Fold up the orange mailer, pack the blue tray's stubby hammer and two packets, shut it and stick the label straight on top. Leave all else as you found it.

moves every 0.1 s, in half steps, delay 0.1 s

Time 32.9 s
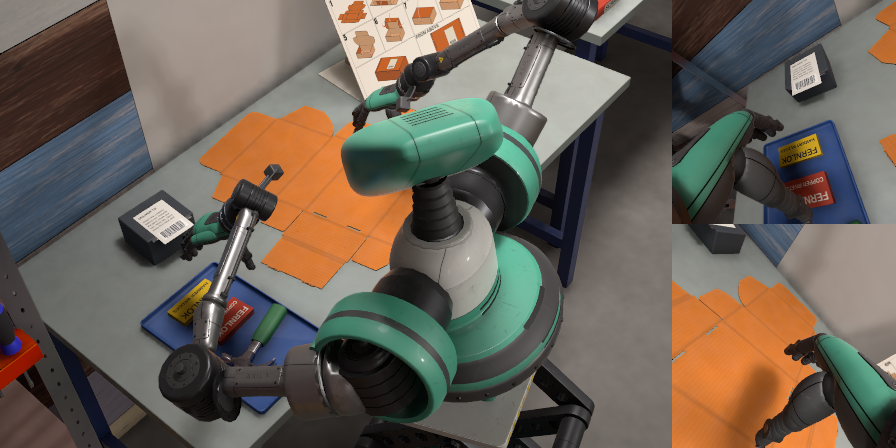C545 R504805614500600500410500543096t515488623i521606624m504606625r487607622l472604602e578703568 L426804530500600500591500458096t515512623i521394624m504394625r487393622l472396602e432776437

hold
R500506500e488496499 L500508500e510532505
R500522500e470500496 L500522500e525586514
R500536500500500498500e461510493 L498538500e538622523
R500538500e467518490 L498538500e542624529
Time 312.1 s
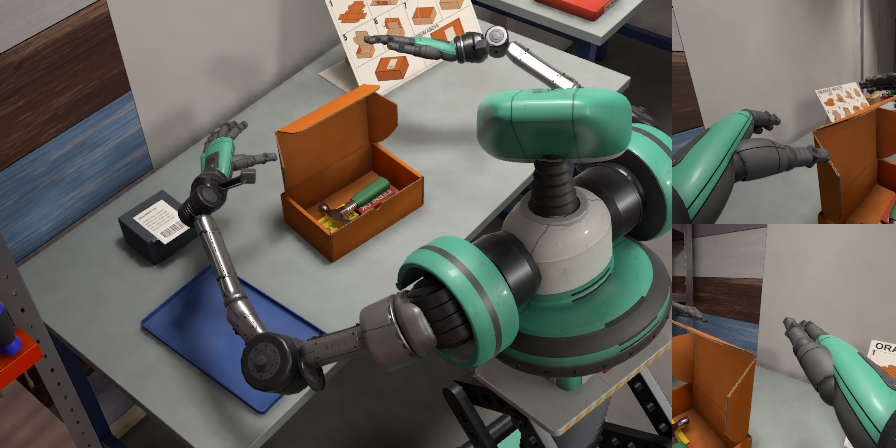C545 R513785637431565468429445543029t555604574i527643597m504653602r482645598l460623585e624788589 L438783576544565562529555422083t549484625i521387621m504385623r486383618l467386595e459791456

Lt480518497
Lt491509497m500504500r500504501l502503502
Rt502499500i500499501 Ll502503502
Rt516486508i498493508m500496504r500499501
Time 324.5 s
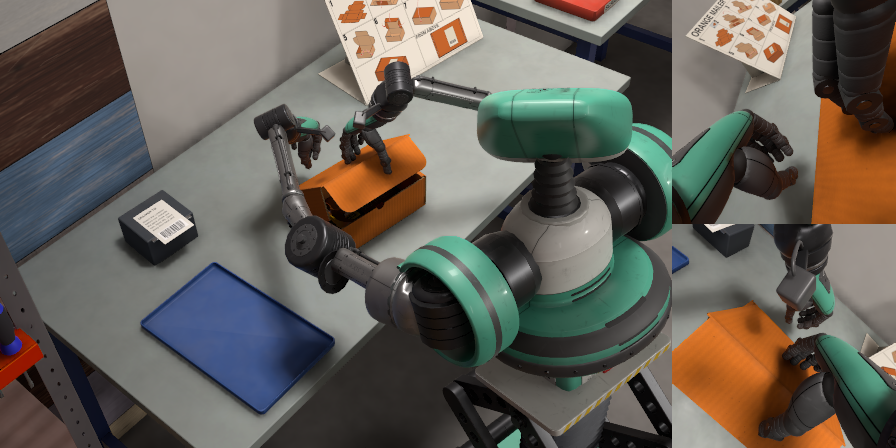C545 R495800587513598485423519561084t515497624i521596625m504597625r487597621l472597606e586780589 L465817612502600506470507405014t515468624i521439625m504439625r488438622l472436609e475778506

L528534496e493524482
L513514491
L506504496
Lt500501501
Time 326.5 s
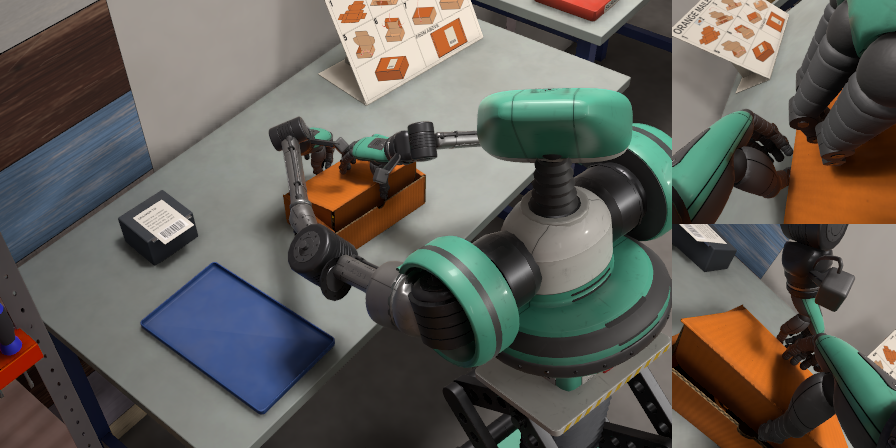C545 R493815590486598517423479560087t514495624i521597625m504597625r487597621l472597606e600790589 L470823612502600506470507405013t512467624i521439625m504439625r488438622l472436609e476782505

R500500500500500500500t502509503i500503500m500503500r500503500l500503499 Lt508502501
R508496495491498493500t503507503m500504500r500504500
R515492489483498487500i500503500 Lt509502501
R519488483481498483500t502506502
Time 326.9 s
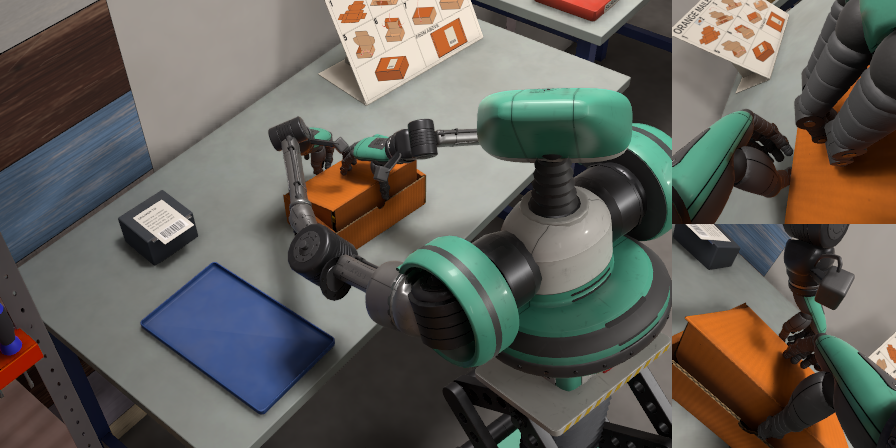C545 R494814589489599513422484560089t515496625i521600625m504600625r487600621l472599605e600790589 L470823612503600506469507405014t514467625i521439625m504439625r488438622l472436609e476782505

R524488476481496481500t501505501 Lt507502500
R530488468479498481500t499500500i500497501r500498500l499500500 Lt503501499
R533488463479500481500t498500500i500493502m500496501r500495500l500497501 Lt496499499
R531490464481500481500t498504501i500491502m500494501 Lt494499499
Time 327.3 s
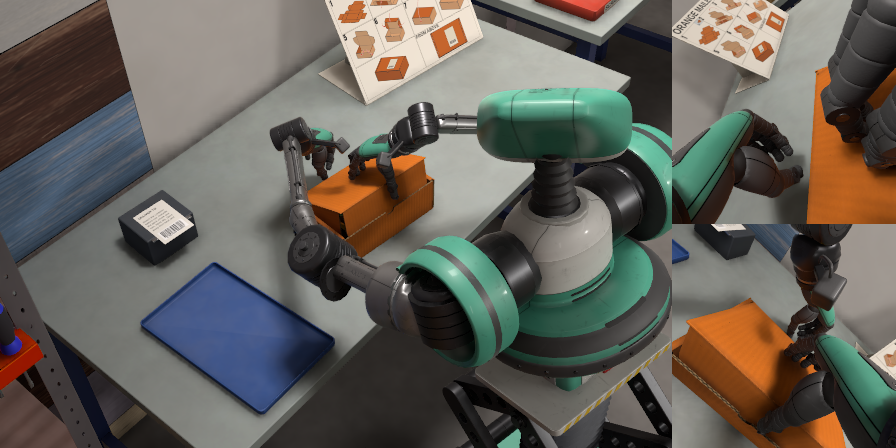C545 R500812583501600498420502560090t516498626i521603625m504603625r487600621l472598606e598788589 L470823612502600506470507405016t522469625i521439625m504439625r488438622l472436609e476782505

R530496468483498483500t499509501i500490502m500494501e496492504 Lt494499500
R524512474489500489500
R517530481493500492500t500504501i500495501m500495501
R513542487496500494500r500499500
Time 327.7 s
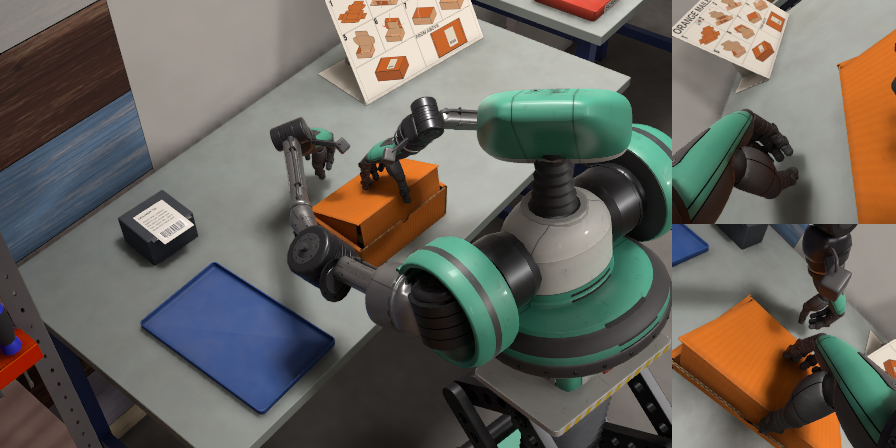C545 R505811576508599490420512559086t515500626i521599626m504603625r487596621l473592608e598787590 L470823612502600507470507405015t515468624i521439625m504439625r488438622l472436609e476782504

R509542491i500495501m500494501l499503499
R504532496i500499500r500505500l499508497
R502526498t500491498i500505499m500501500l499507497
R502526498m500502501l499506497
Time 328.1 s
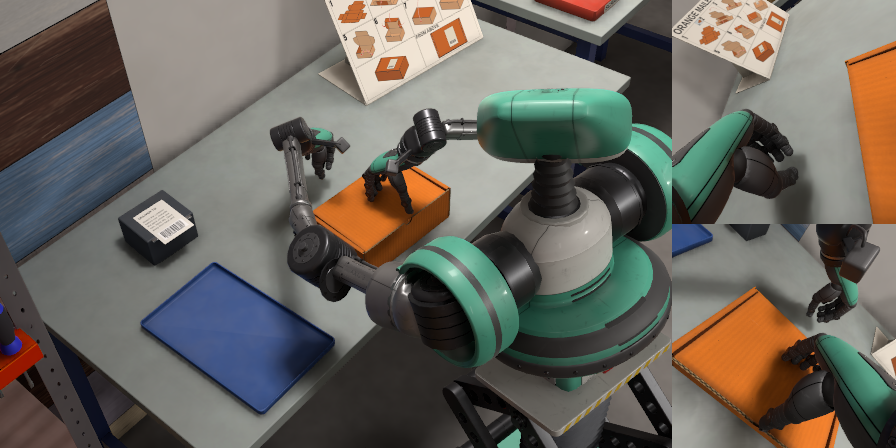C545 R506816575508599490420512559079t515502627i521594626m504598624r487598621l473596606e600790589 L470823612502600507470507405015t515468624i521439625m504439625r488438622l472436609e476782504

Ri500507499m500503502
Ri501507499
Ri501506498m501502502
Ri500500499
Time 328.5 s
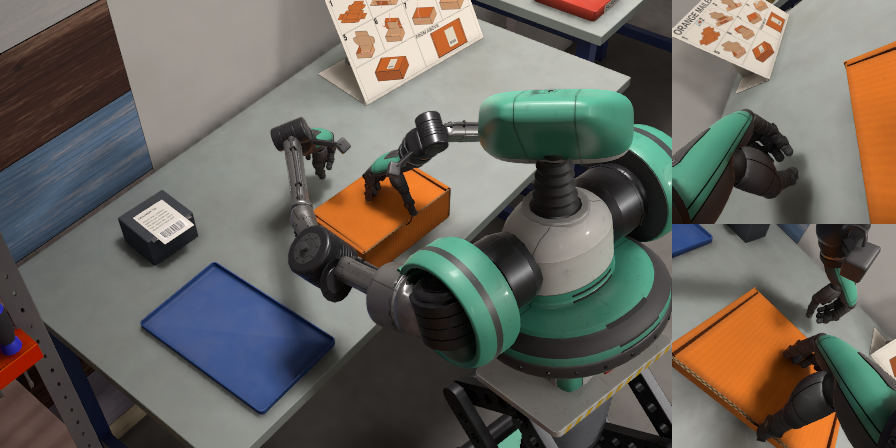C545 R506817575507599491420511559092t515493625i521602625m503599624r487601621l472598606e601790589 L470823611502600507470507405015t515468624i521439625m504439625r488438622l472436609e476782504

Ri500498500m501504502
R502520500 L496498502
R502508500m501505503 L490490503
R502496500 L486482501
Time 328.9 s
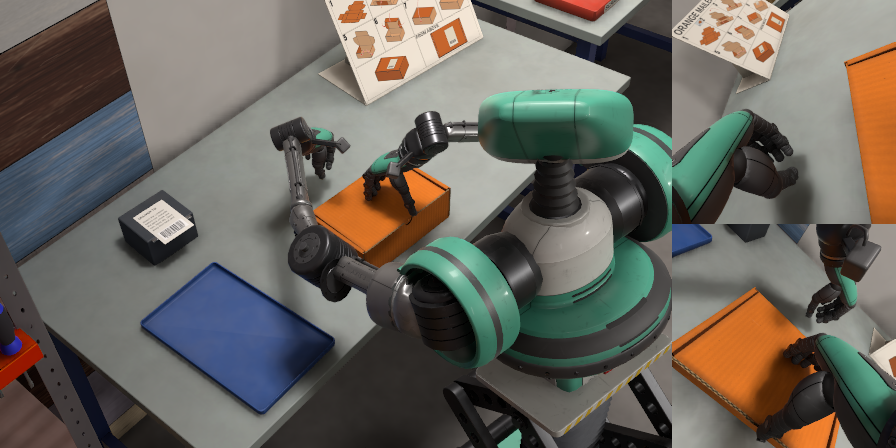C545 R506817575507599491420511559092t515493625i521600625m504599624r487601621l472598606e601790589 L470823611502600507470507405015t515468624i521439625m504439625r488438622l472436609e476782505

R504482502m501505502 L482474497
R506470504 L477466490
R515458507m500500499 L470450476
R523452506m500497499 L463438467
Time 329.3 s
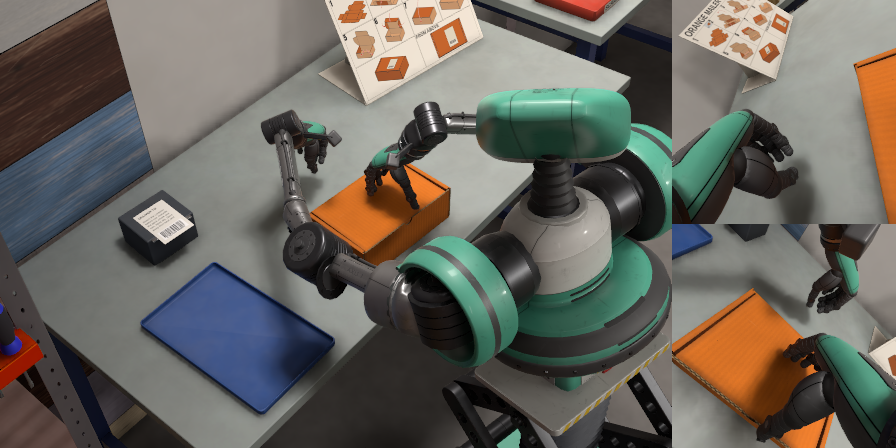C545 R508812575510599489421515559094t515493625i521600625m505604627r487601621l472598605e600788590 L466817610502600506470507405015t515468624i521439625m504439625r488438622l472436609e474780504

R529450508l500502499 L461432463
R525454508 L463440467
R515474507m499499499 L478464480
hold
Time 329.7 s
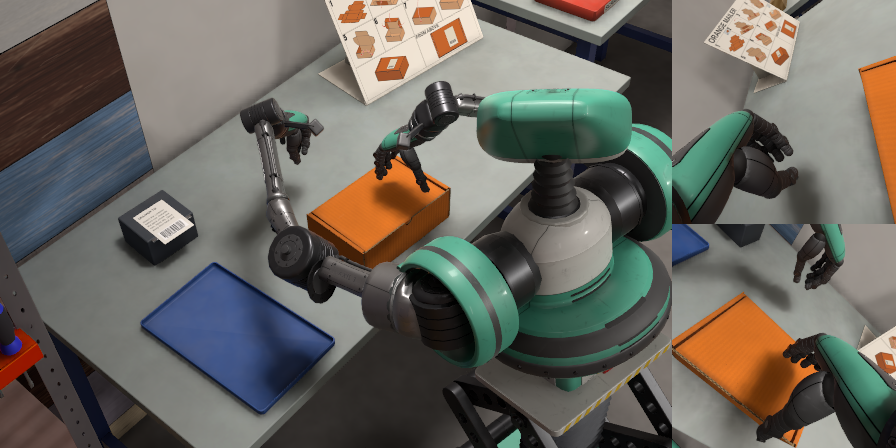C545 R513802577510599488421515559093t515493625i521600625m505601626r487601621l473599605e602785591 L458804603502600507470507405015t515468624i521439625m504439625r488438622l472436609e468776499

L500500500
R500500500
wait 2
L502498498
R502500500 L502498496
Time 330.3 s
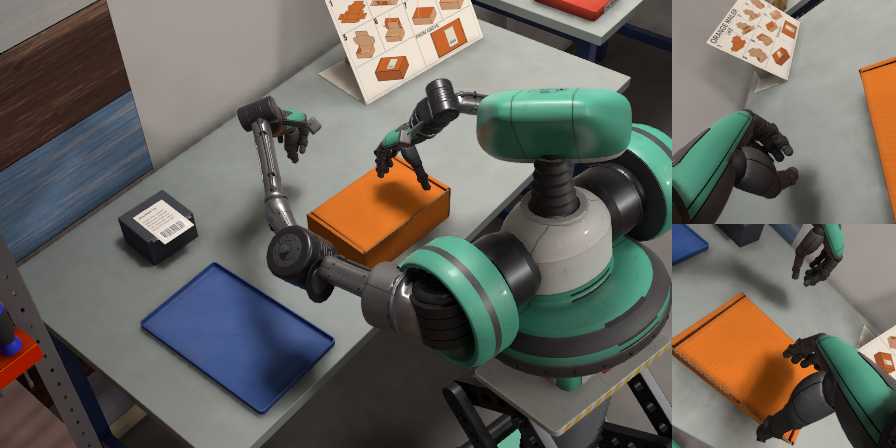C545 R513802577510599488421515559092t515493625i521600625m504600625r487601621l473599605e602784592 L458803603502600507470507405015t515468624i521439625m504439625r488438622l472436609e468775499

hold
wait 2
Lt500501500i500498501m500501500
Lt499510502i499487503m500506496r500505497l501501500
Lt499526502i497471502m501518476r502518484l504512494
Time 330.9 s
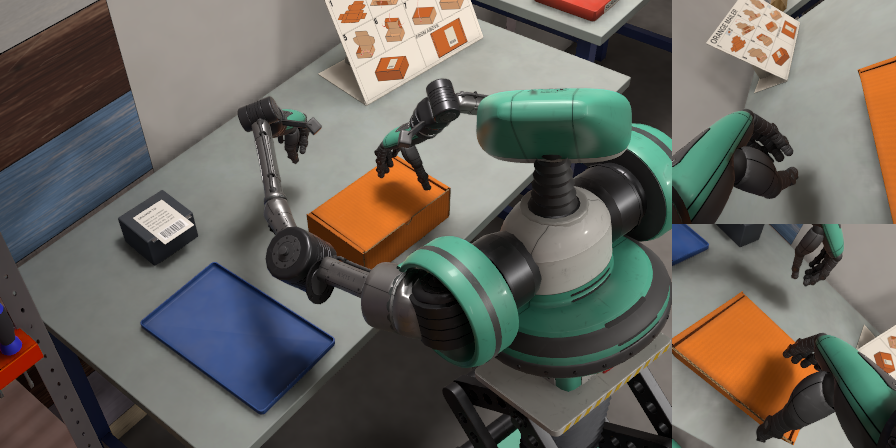C545 R513802577510599488421515559092t515493625i521600625m504600625r487601621l473599605e603784592 L458803602502600506470507405015t515468624i521438625m504439625r488438622l472436609e468776498

Lt500537500i495462499m502518460r502524464l507523479
Lt501534497i496469496m502511460r502518455l506524461
Lt501522496i497482496m501500473r500506465l503512460
Lm500498488r500496482l500502475
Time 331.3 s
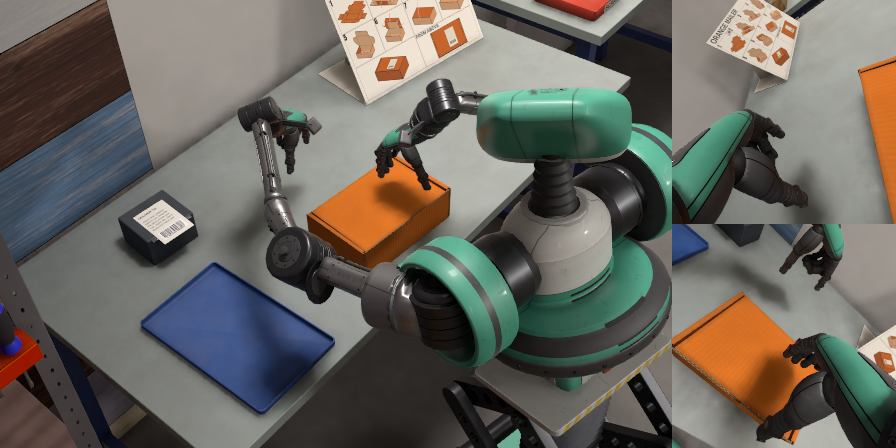C545 R513802577510599488421515559092t515493625i521600625m504600625r487601621l473599605e603784592 L458803602502600507470507405058t515503626i516401626m506458587r489462587l479459588e468776498

Lm500499495r500498494l500499488
Lr501500498
R502498504500492502500t500504500i500494500m500494500r500493500l500495502 L487500487504492502500t500495501i500505501r500500497l500500497
R509496515503480508500t500510500i500489500m500488500r500488500l500490504e534496504 L465500462510480503500t500489502i500511502
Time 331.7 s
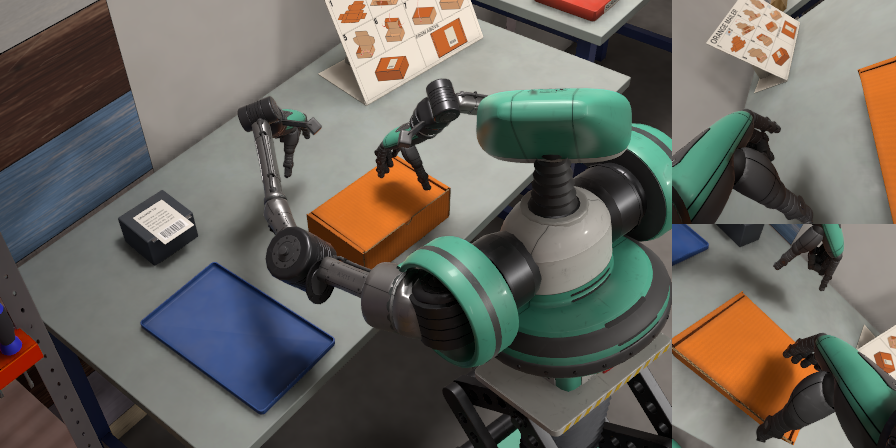C545 R513802577510599488421515559092t515493625i521600625m504600625r487601621l473599605e603784592 L458803602502600507470507405072t515512623i515394624m506456575r490460569l479461561e468776498

R512496521503472512500t500510500i500488500m500487500r500487500l500489504e550496504 L448502444514472505500t500487501i500511501r500499498
R514496525503470512500t500509499i500489500m500488500r500487500l499489501 L443502436516468505500t500487500i500512500
R514498525501468512500t500509499i500488500m500488500r500487500l499491500 L443504438516468503500t500490500i500512500e469522404
R514496527501468514500t499510500i500488500m500488500r500488500 L444504440516468503500t500489500i500512500e475514408
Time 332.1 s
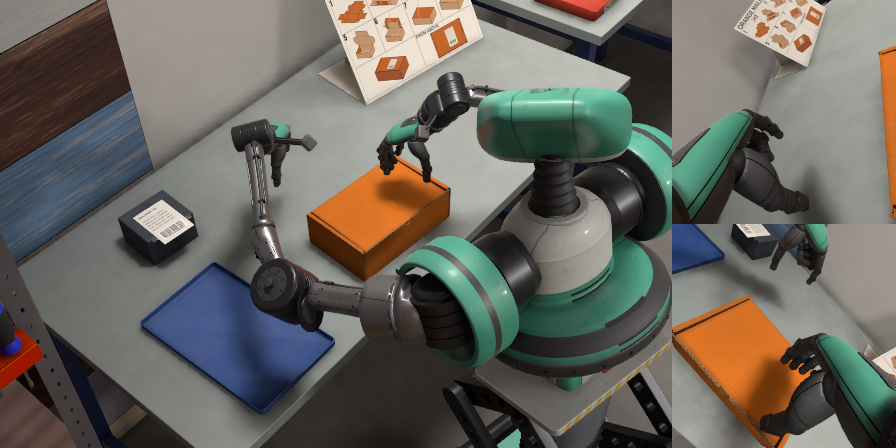C545 R515802581505599491411509544068t516504625i521587625m504587625r487586621l473585610e611784592 L448803593497599516487515402052t515499625i515407625m506457575r490460567l478461560e460782482

R514496525501468514500t499512500i500489500m500489500r500495500l500494499 L444504440516468505500t500486500i500513500
R514496525503468512500t500512500i500495500m500495500r500495500l500497500 L445502438516468505500i500512500
R512496527503468512500t500502500m500499500l500497500 L445502438516468505500t500490500i500512500
R512496527503468512500t501514497i500491498m500495499 L444502440516468505500t500491500i500505500
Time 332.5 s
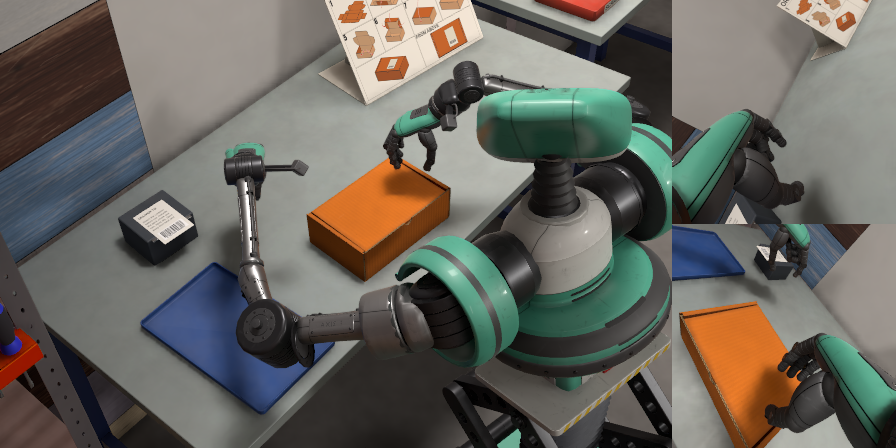C545 R518801587498600493402499522042t515517624i521574625m504574625r488576621l472576609e621784592 L436804580489596526510527404030t515484625i515423625m506457575r490460566l478461560e456784463

R514496527501468512500t500502500i500498500m500499500 L444504440516468505500t500493500i500505500
R514498527501468512500t501509499i500495500m500498500 L446504440516468505500t500497499i500506499m500500499r500500499l501500499
R514498527503468512500t500497501i500504501m500501501 L446504440516468505500t501486496i502519495m500500497r500500497l501500498
R514496525503468512500 L446504442516468503500t500499500i500502500m500499500r500500499l501500500
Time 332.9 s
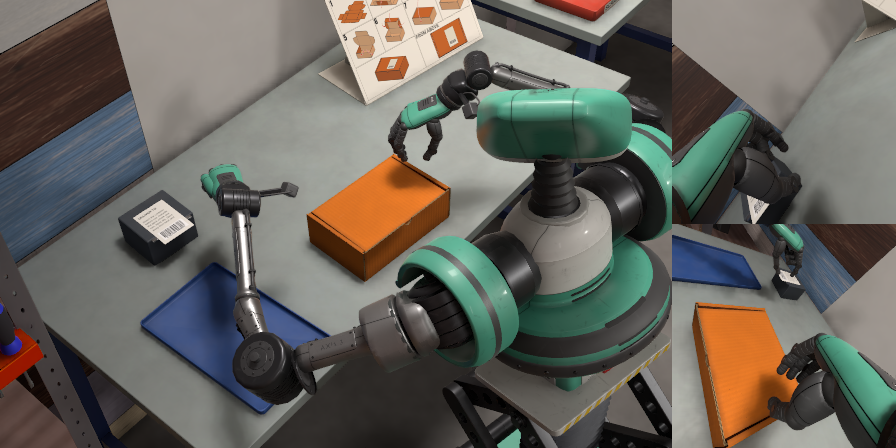C545 R520800593490599493400490499032t515524624i521570625m504572625r488573621l472575610e626785590 L424805568479592534530540413017t515476624i515431625m506457574r490460566l478461560e457785448

R514496525501468512500i500503500 L446504442516468503500t501489498i501508498m500500499r500500499l500500499
R512498527501468512500 L446504442516468505500t499506502i498490503m500500502r500500501l500500501
R512498527503468512500 L446504442516466505500r500500501e513500457
R512496527503468514500 L446504442516466505500
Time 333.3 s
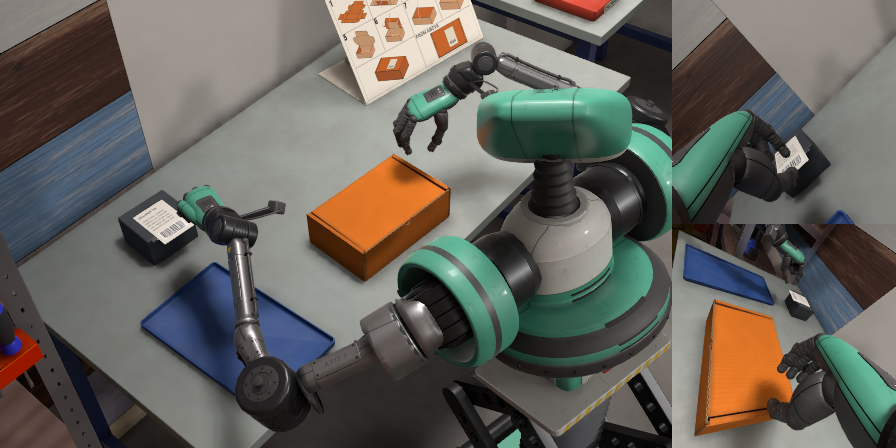C545 R522799598483598492405481475035t515522624i521572625m504572626r488573621l472575610e628786590 L412805556468586539548550428005t516468623i516439624m506456573r490460565l479461559e459786437

R512496521503476510500 L456502453512474503500
R505500510500488504500 L478502478506488502500
hold
R500500500
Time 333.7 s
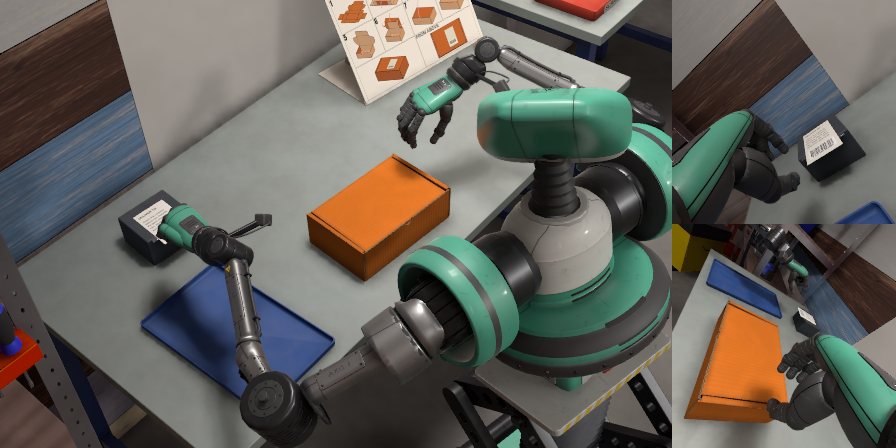C545 R524799602478597490412476460035t515522624i521572625m504572626r488573621l472575610e627787589 L403806547460582540558557442016t515475624i515432626m506456575r490460566l479461560e461786431

hold
hold
L501526518509500509500
L505552536520498521500
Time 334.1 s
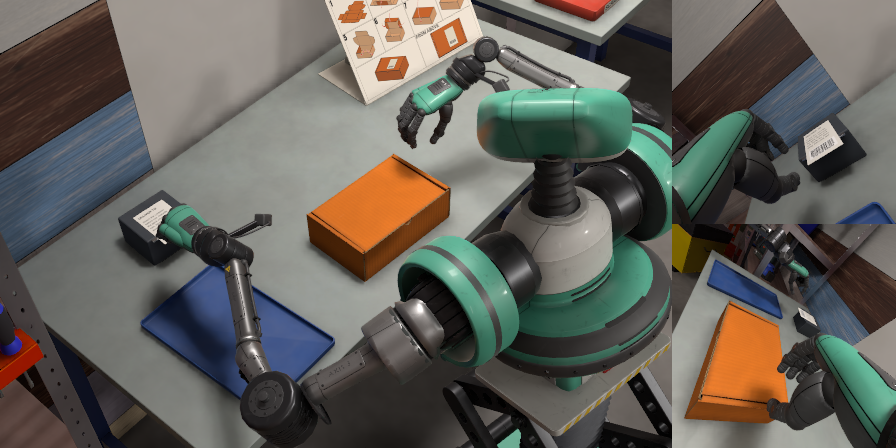C545 R524799602478597490412476460035t515522624i521572625m504572626r488573621l472575610e627787590 L403806547458581541558558443016t515475624i515432626m506456575r490460566l479461560e461786431

L507570542524498524500
L503564540522500522500
L497546536515500515500
L488524531509500507500
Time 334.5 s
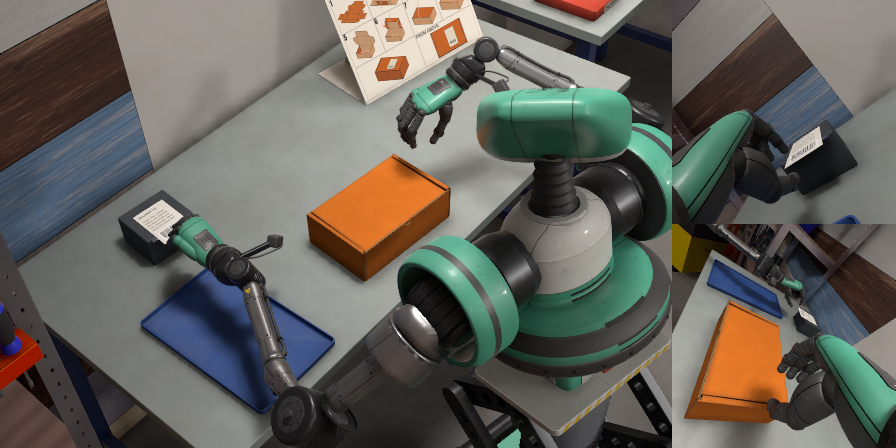C545 R524799603478597490412476460035t515522624i521572625m504572626r488573621l472575610e627787590 L403818556447567552548574453016t515475624i515432626m506456575r490460566l479461560e470805439

L480508528502500504500
L476502524
L476500524
L478500522
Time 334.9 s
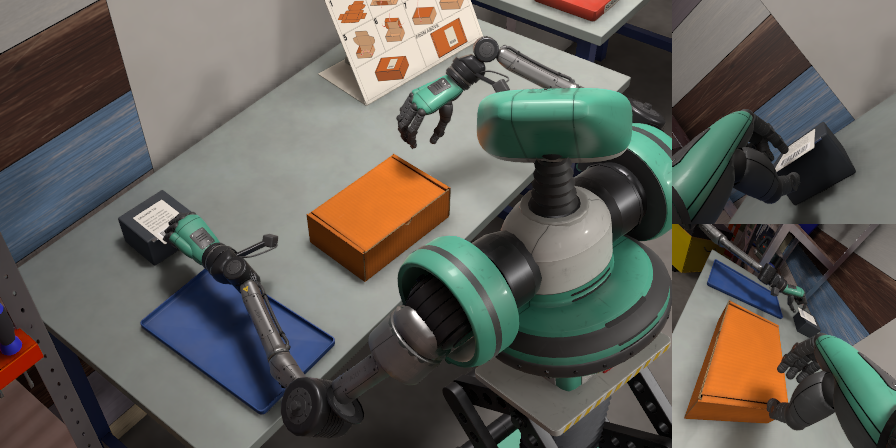C545 R524799603478597490412476460035t515522624i521572625m504572626r488573621l472575610e627787590 L398820562445564553546576455016t515475624i515432626m506456575r490460566l479461560e473810447

L487498515
hold
L500498500
hold
Lt500496500i500505500
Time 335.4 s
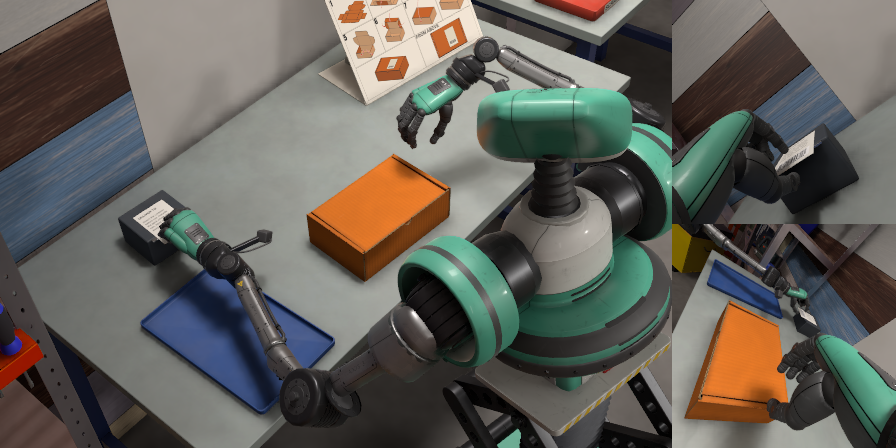C545 R524799602478597490412476460035t515522624i521572625m504572626r488573621l472575610e627787590 L396820565445564553546576455016t515475624i515432626m506456575r490460566l479461560e472810452

Lt500494500i500507500
Lt500494500
Lt500495500i501507500
Lt500495500i501507500
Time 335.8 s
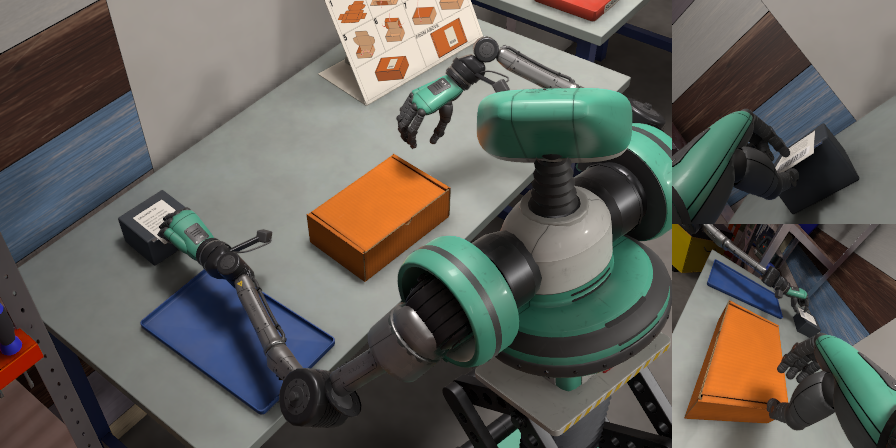C545 R524799603478597490412476460035t515522624i521572625m504572626r488573621l472575610e627787590 L396820565445564553546576455007t515470625i515438626m506456575r490460566l479461560e472810452

Lt500495500i501507500
Lt500495500i501507500
Lt500495500i501506499
Lt500495500
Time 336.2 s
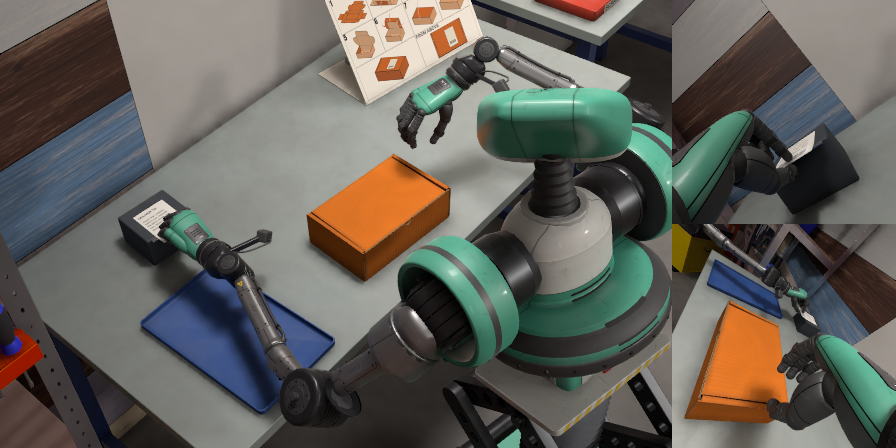C545 R524799603478597490412476460035t515522624i521572625m504572626r488573621l472575610e627787590 L396820565445564553546576455000t515465625i516445626m506456575r490460566l479461560e472810452

Lt500494499i500502499
Li501506498
Lt501487495i502515494m500500497r500500498l500500498
Lt502481492i504523490r500500497
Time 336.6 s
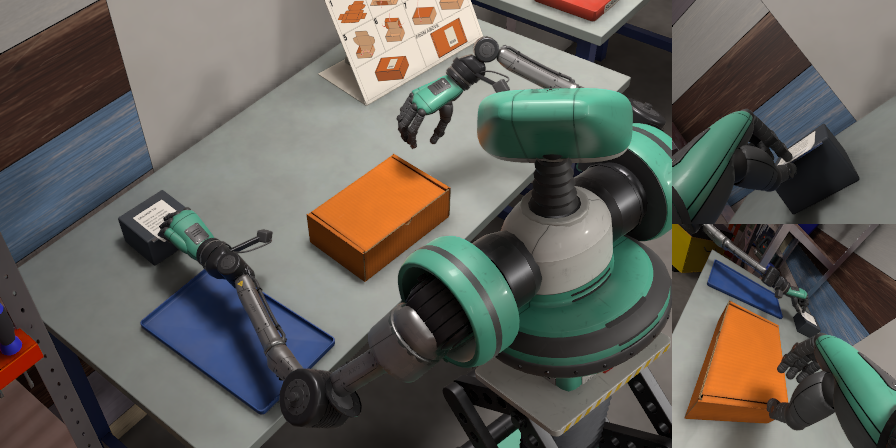C545 R524799602478597490412476460035t515522624i521572625m504572626r488573621l472575610e627787590 L396820564445564553546577455000t515462625i516446626m506456574r490460566l479461560e472810452

L500498500t503480491i505525489m500500497l501500497
L500482500t502482493m500500497r500500497e487486493
L502462500500500500500t502483493i504523490m500500497r500500497l501499497e479476487
L506444496502500502500i504523489m500500497e479476481
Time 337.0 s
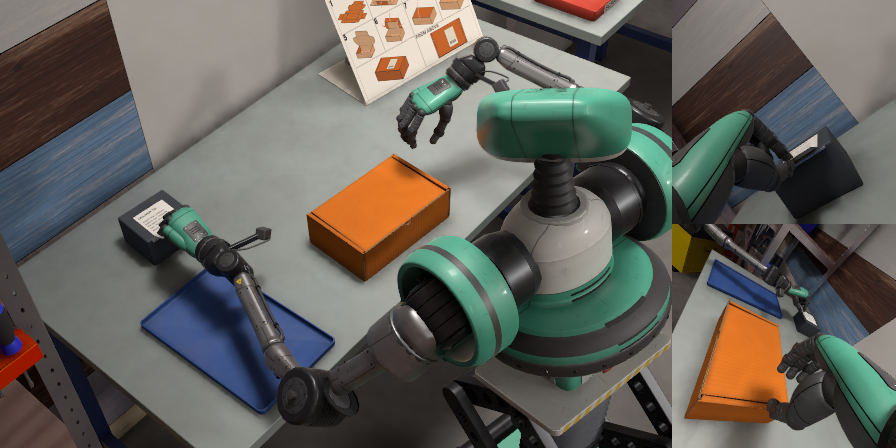C545 R524799603478597490412476460035t515522624i521572625m504572626r488573621l472575610e627787590 L395817565445564553546577455000t515459624i517448626m506456570r490460562l479461556e471809452

L511434489506500506500m500500497r500500497l500500498e486484479
L515424485511500511500m500500497r500500497l500500498e498496478
L519418481515500517500e511506479
L522410476520500521500m500500497r500499498l500499498e521520482
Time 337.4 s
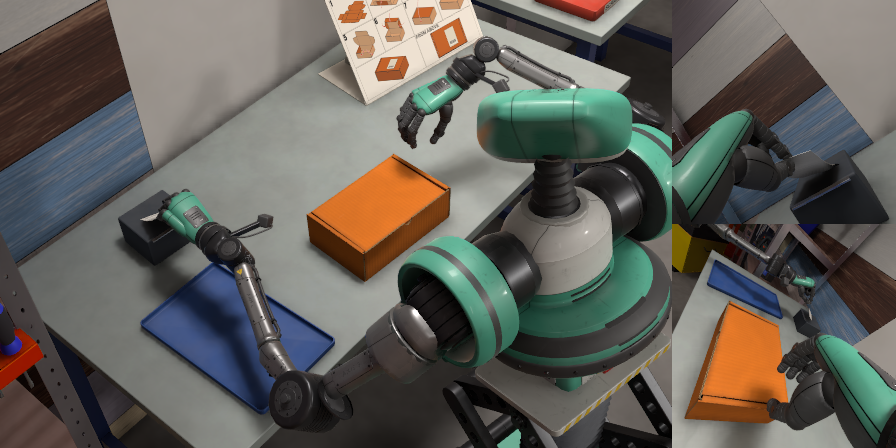C545 R524799602478597490412476460035t515522624i521572625m504572626r488573621l472575610e627787590 L398802562442558557541582460000t515458623i518449625m506456567r491460559l479460554e469806447

L524410474522500522500e527528488
L519442483515500515500e520522495
L506476494507500508500m500499498r499499499l500499499e510508499
L500498500e504504502
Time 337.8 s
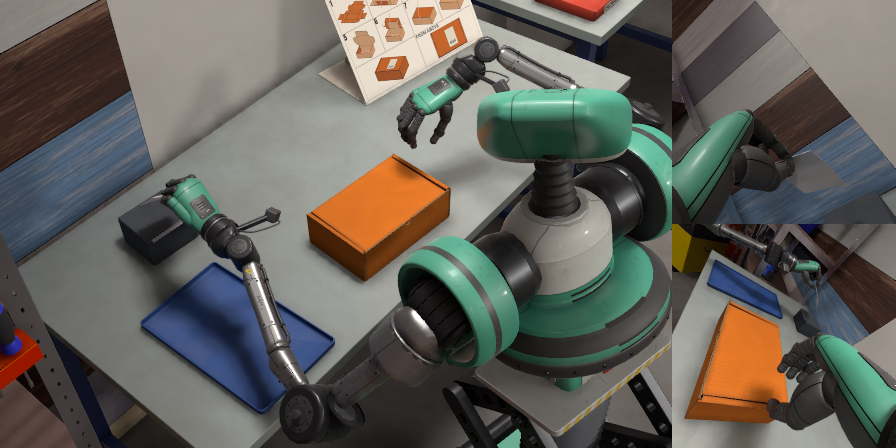C545 R524799602478597490412476460035t515522624i521572625m504572626r488573621l472575610e627787590 L402787558435543563530590470000t515458623i518449625m506456564r491459558l479459552e473810444

Le502502502
Lt503484493r500499499
hold
hold
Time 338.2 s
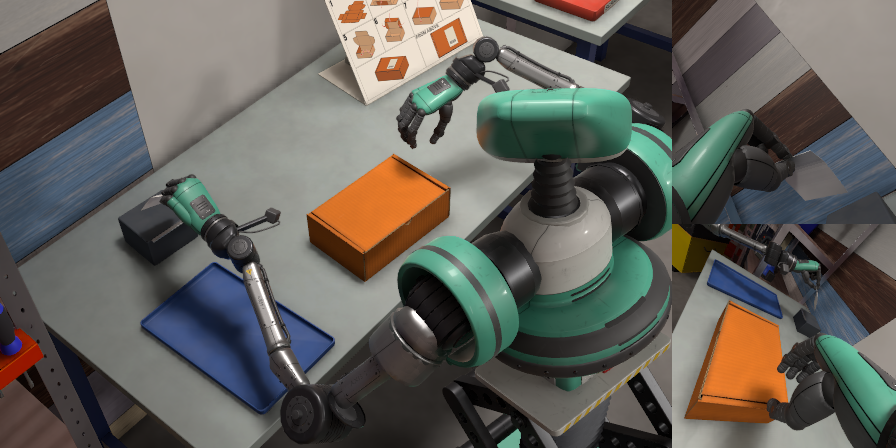C545 R524799603478597490412476460035t515522624i521572625m504572626r488573621l472575610e627787590 L402787558435542563530591470000t515458623i518449625m506455563r490458556l478458551e473810445

B493495504
B483488511
B471479518
B463473523
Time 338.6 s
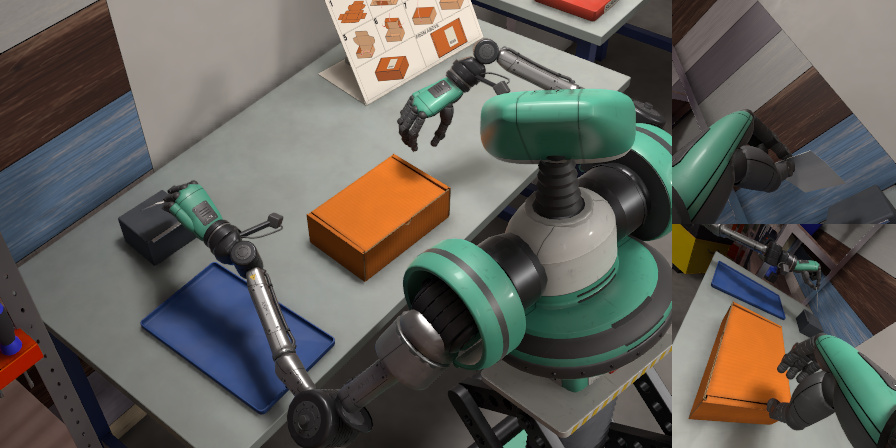C545 R526799600479597489413476458035t515522624i521572625m504572626r488573621l472575610e629787589 L404789554434543562531590471000t515459623i518450625m506455563r490458556l478458551e477810442

B459470525
B461472525
B467476521
B476482516
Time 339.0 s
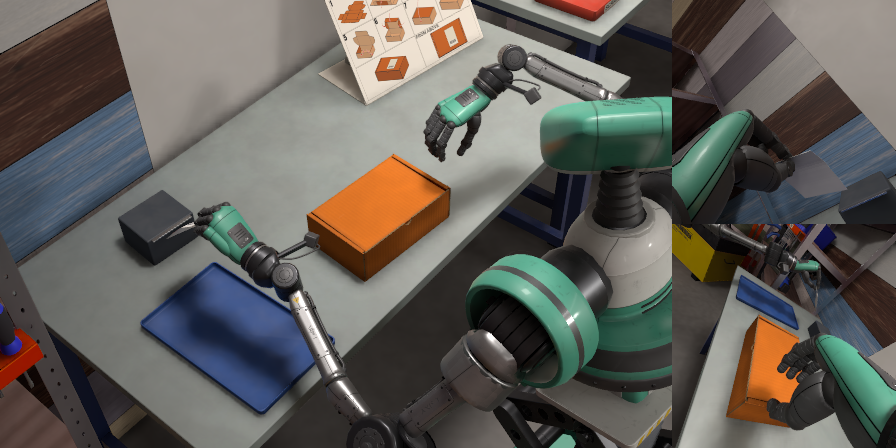C545 R539798590479597488416475452035t515522624i521572625m504572626r488573621l472575610e640787587 L421787535429542557532591473000t515459623i518450625m506455563r490458556l478458551e499810430

B488491508
R494502502500500500500
R492502501
hold
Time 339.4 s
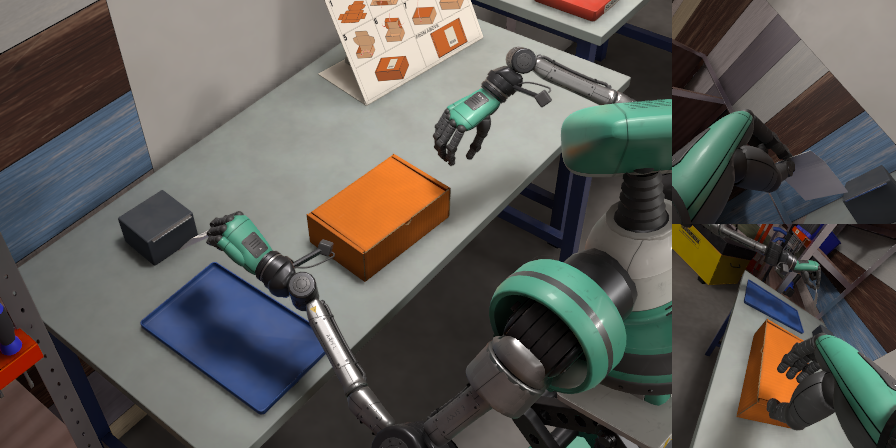C545 R542799588479597487417475450035t515522624i521572625m504572626r488573621l472575610e645787587 L425787531428542555533591474000t515459623i518450625m506455563r490458556l478458551e509810425

hold
hold
hold
Lt504484494r500499499
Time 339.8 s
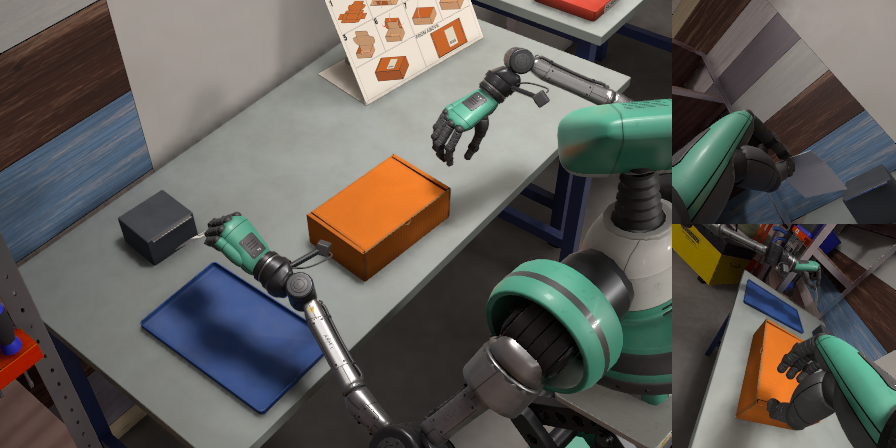C545 R541799588479597487417475450035t515522624i521572625m504572626r488573621l472575610e644787587 L425787531428542556533591474000t515459623i518450625m506455563r490458556l478458551e508810426

hold
hold
hold
R488500507500502500500 L538500523502500498500
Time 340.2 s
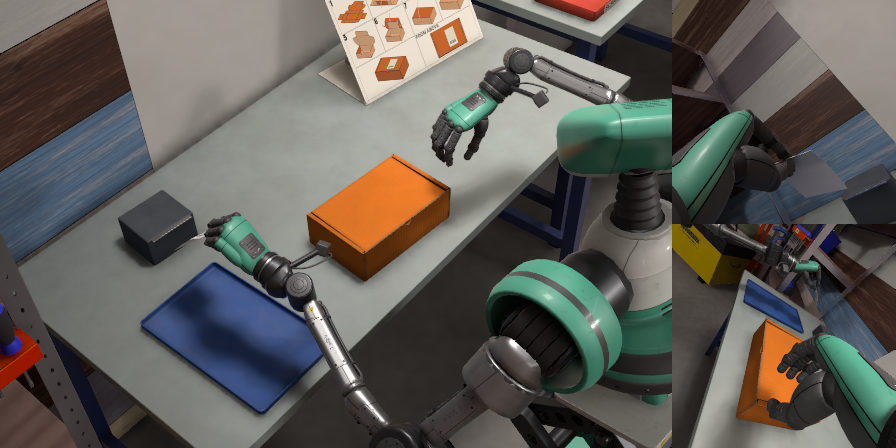C545 R541799588479597487417475450035t515522624i521572625m504572626r488573621l472575610e644787587 L425787531428542555533591474000t515459623i518450625m506455563r490457556l478458551e508810426

R475502514 L576504547504500498500
R471504516500504500500 L592506557506500496500e531534534
R471504518500504500500 L592506557506500496500e531532538
R471504516500504500500 L592504557506500496500e533532542
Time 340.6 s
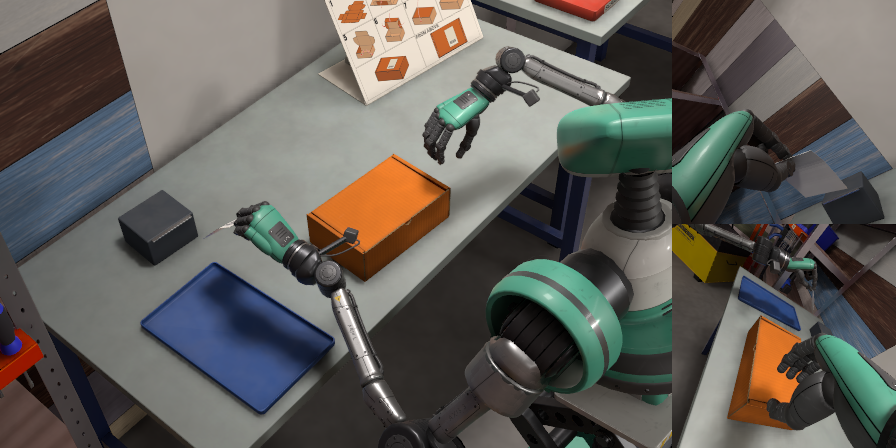C545 R536800591479597488416476452036t515522624i521572625m504572626r488573621l472575610e640787587 L439788540429542557535590476000t515459623i518450625m506455563r490457556l478458551e512815430

R471504516500504500500 L592506557506500496500e537532545
R471504516502504500500 L590506558506502498500
R471502516502504502500 L590504558506502498500
R471504516500504500500 L590506558504500496500
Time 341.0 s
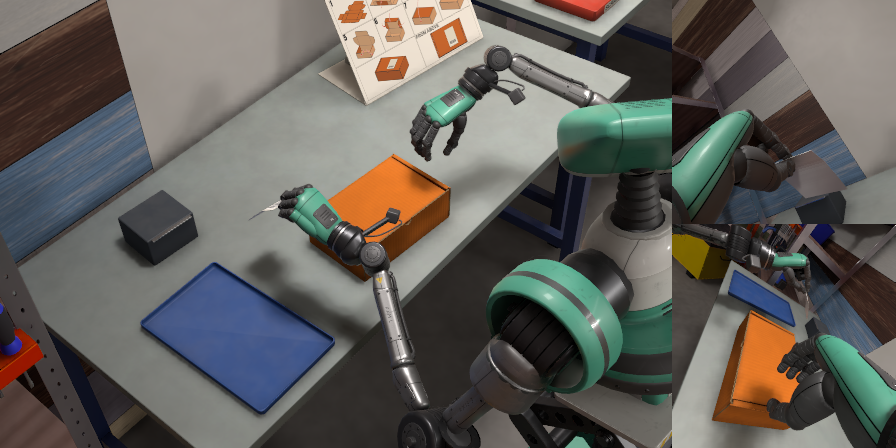C545 R530800595479597488415476454036t515522624i521572625m504572626r488573621l472575610e634787587 L459790552431542559537590480000t515459623i518450625m506455563r490457556l478458551e520821439

R469502516500504500500 L590506558504500496500e542520551
R471502516500506500500 L590506556506502496500e542514549
R471504516 L590506556506502496500e527506546
R471504516502504502500 L592504557506500496500e501494544
